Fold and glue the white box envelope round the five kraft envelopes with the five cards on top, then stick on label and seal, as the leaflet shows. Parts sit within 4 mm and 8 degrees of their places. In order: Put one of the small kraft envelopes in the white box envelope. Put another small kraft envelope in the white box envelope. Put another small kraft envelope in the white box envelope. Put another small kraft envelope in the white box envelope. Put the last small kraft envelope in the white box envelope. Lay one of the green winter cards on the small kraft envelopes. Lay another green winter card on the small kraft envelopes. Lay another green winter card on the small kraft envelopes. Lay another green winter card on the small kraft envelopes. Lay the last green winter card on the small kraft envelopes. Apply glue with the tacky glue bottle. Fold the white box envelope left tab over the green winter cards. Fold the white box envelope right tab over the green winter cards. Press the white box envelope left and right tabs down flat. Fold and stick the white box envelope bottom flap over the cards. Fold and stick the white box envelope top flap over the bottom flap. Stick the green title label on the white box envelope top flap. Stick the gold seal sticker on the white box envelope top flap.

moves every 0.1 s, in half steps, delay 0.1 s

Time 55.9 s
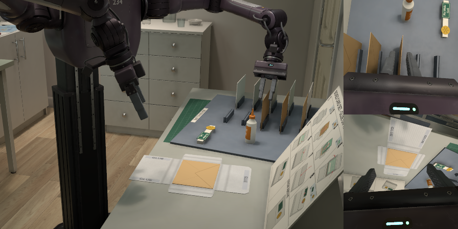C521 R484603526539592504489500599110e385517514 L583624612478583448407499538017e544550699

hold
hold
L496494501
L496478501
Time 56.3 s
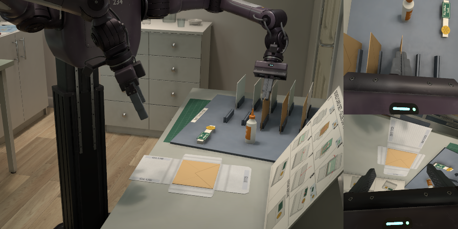C521 R484603526539592504489500599110e385517514 L583624612478583448407500538000e544550699

L493458498
L482450487501498504500
L466452472502496511500
L444462451505492523500
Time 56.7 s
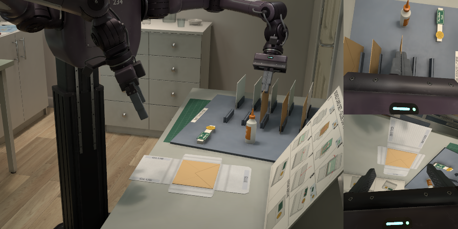C521 R484603526539592504489500599110e385517514 L581616610477582448407497537000e543550699

L427474436506490530500
L422482428507492531500
L422486425507492531500
L425492422509492530500
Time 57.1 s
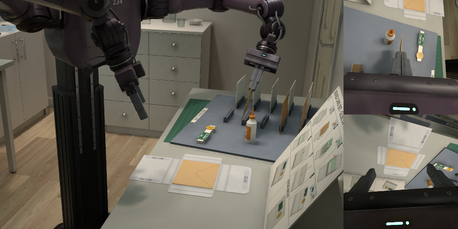C521 R484603525539592504489500599110e385517514 L566611596463578450408476530000e547548694

L428498420509492530500
L434504417510492529500e536490433
L439510414510492529500e533490423
L444514413508494523500
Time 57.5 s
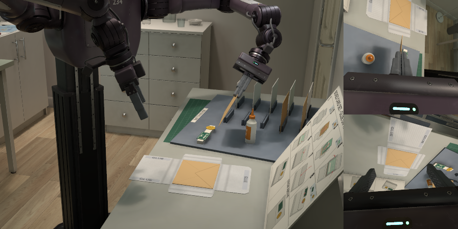C521 R484603526539592504489500599110e385517514 L551611578449572453414453522000e555547681

L444520413506496516500
L448520412503496509500
L451522412500498503500
L452522411
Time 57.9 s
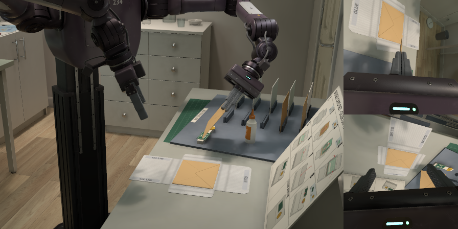C521 R484603525539592504489500599110e385517514 L540616558442568455420443517000e560548665

L452522411
L452524411
L454524412
L455522413
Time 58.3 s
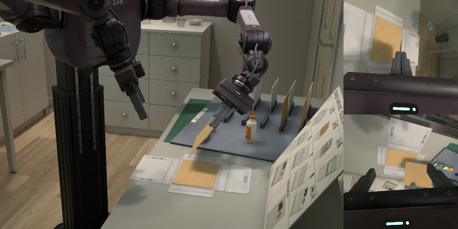C521 R484603525539592504489500599110e385517514 L530621538442568455420443517000e562551646

L456520418
L464516435
L475512455
L488504478
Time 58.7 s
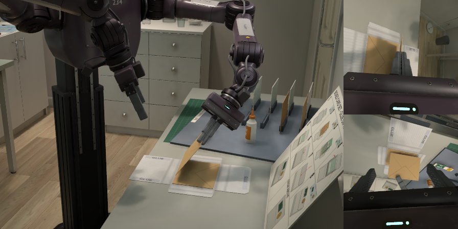C521 R483603525539592504489500599110e385517514 L521626522442568455420443517000e558555629

L497500494
Le499494490
hold
hold
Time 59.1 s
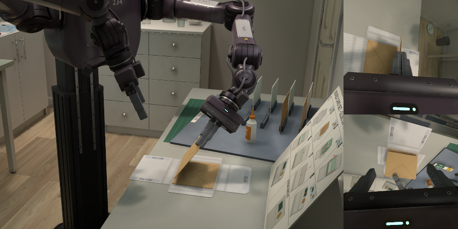C521 R483603525539592504489500599110e385517514 L520626520443568455419443517000e557555626

hold
hold
L501500504
hold
hold
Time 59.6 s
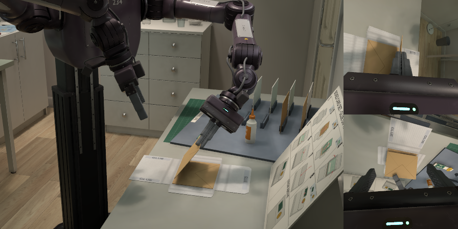C521 R483603525539592504489500599110e385517514 L521626520443568455419444517000e557555626

hold
L500504503
L499510501
L499514501
L499514501500500500524
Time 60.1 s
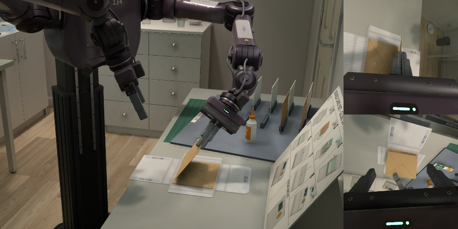C521 R483603525539592504489500599110e385517514 L521628520443568455419444517000e557556626

hold
hold
hold
hold
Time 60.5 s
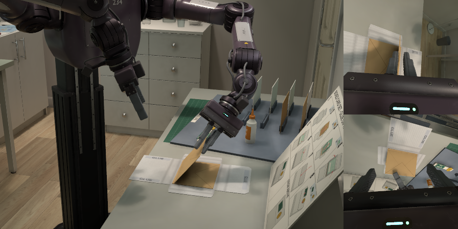C521 R483603525539592504489500599110e385517514 L521630520442568455419443517018e557556625

hold
L501502501
L513510499
L524520497
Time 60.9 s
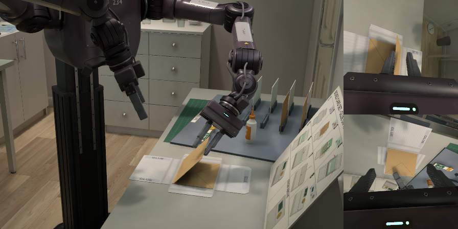C521 R483603525539592504489500599110e385517514 L521630520442568455419443517024e557557625

L530528494
L530532494
L527534497
L523536498
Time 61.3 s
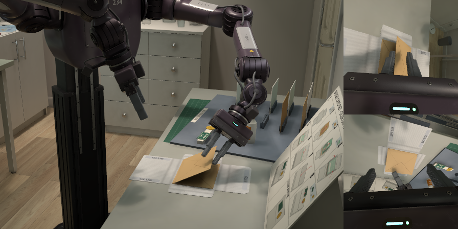C521 R483603525539592504489500599110e385517514 L528637518442568455419443517024e556559622

L513532499
L507528499
L503526500
L503524503
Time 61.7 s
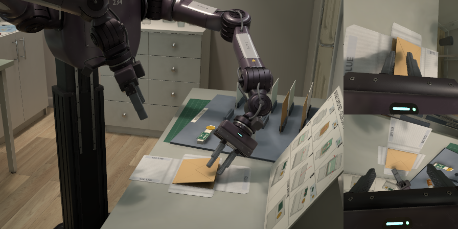C521 R483603525539592504489500599110e385517514 L531644518442568455419443518024e554562619

L500514503
L494504503
hold
hold
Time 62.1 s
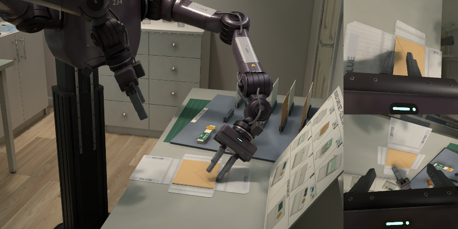C521 R483603525539592504489500599110e385517514 L531647518442568455419443517024e553564618

L504496502
L510494499
L511488498
L510484499
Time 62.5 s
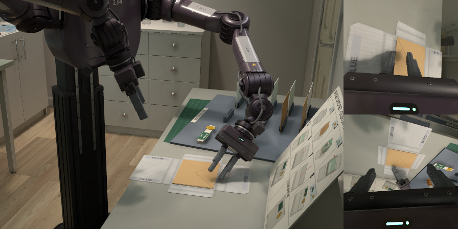C521 R483603525539592504489500599110e385517514 L532646517443568455419443517024e553563618

L506486500
hold
hold
hold
L501478507
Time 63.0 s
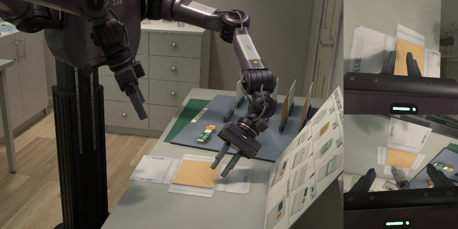C521 R483603525539592504489500599110e385517514 L534644517442568455419443517024e553562618

L508458514500500497500
L526452536496502493500
L542456562495504488500
L554460578495504486500
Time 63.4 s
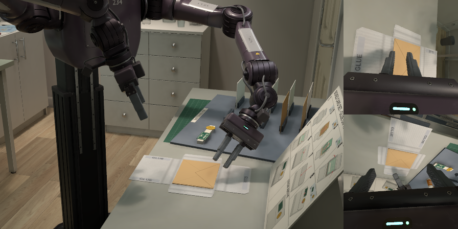C521 R483603525539592504489500599110e385517514 L536637520444569454418446518024e556558623

L556462581494504484500
L558464583494504484500
L556464581495504486500
L556464581495504486500
